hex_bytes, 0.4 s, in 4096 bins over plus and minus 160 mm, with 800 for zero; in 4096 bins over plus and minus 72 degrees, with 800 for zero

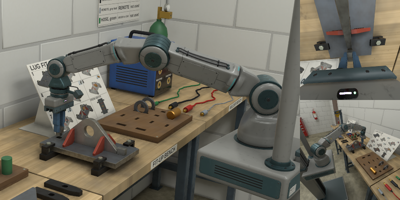R -287 629 1693, 0 100 0, -46 0 -89, 15. Base. Camera 1524, 2 29 96, 100 -6 0

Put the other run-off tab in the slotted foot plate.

808800867800800800FF7800800800
